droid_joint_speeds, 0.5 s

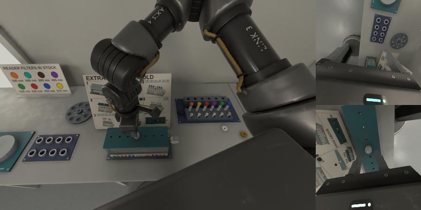R joints 117 0 -106 126 -62 13 145, 354 -23 203, 0 0 -100, -94 34 0, 40. L joints 155 49 -139 112 -83 38 -155, 420 420 380, -1 0 -100, 92 -39 0, 110. Torso joints 778. Base. Head -21 52. Camera 120 -27 627, 57 -22 -79, -36 -93 0

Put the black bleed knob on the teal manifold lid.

[0.02, -0.01, 0.02, 0.05, 0.00, -0.01, 0.06, 0.63, 0.05, 0.03, 0.01, 0.06, -0.02, 0.00, 0.02, 0.00, 0.000, -0.036, 0.000, 0.001, 0.00, 0.00]
